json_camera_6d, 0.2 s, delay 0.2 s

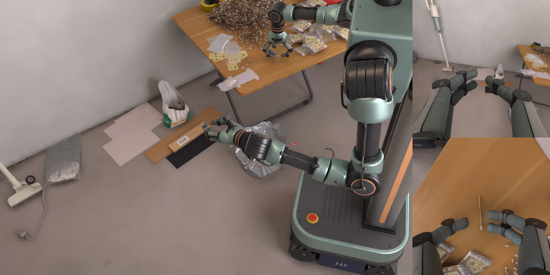R 331 -379 2011, 10 66 75, -96 -14 25, 28, tips 0 -28 129, 12 17 131, -12 16 131. L 18 -42 1480, -60 -29 75, 75 -54 39, 13, tips 0 16 145, 12 -15 146, -12 -14 147. Camera 1853, -10 -66 -75
{"right": {"position": [0.331, -0.379, 2.011], "rotation": [-0.263, 0.740, -0.619, -0.960, -0.135, 0.247], "gripper": 0.028, "thumb": [0.000, -0.028, 0.129], "index": [0.012, 0.017, 0.131], "middle": [-0.012, 0.016, 0.131]}, "left": {"position": [0.018, -0.042, 1.480], "rotation": [-0.289, -0.790, -0.541, 0.749, -0.539, 0.385], "gripper": 0.013, "thumb": [0.000, 0.016, 0.145], "index": [0.012, -0.015, 0.146], "middle": [-0.012, -0.014, 0.147]}}

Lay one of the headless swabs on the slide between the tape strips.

{"right": {"position": [0.331, -0.379, 2.011], "rotation": [-0.262, 0.741, -0.618, -0.960, -0.135, 0.245], "gripper": 0.015, "thumb": [0.000, -0.019, 0.130], "index": [0.012, 0.014, 0.131], "middle": [-0.012, 0.014, 0.131]}, "left": {"position": [0.018, -0.042, 1.480], "rotation": [-0.289, -0.789, -0.541, 0.749, -0.539, 0.385], "gripper": 0.013, "thumb": [0.000, 0.016, 0.145], "index": [0.012, -0.015, 0.146], "middle": [-0.012, -0.015, 0.146]}}
